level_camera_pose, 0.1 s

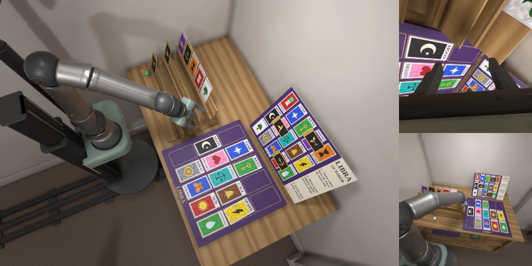R -10 891 441, 56 82 13, 45 -43 79, 72. Camera 1860, 0 92 38, 100 0 0
R498723360556582513545457579072

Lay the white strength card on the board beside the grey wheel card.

R498721366557581514532462587072
